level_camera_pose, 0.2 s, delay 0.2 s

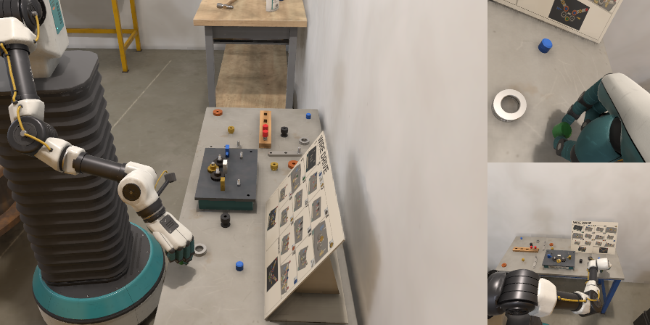R -163 859 816, 0 100 0, 84 0 -54, 6, tips 15 32 124, 15 62 125, 6 44 69, -10 41 61, -21 39 55. Base. Camera 1696, 0 57 82, 100 0 0
R459715454500600500584500446006t500500500i500500500m500500500r500500500l500500500 B500500500

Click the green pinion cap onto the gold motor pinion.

R463706476499600500595501469000t501513496i502488496m500500496r500501496l500501497
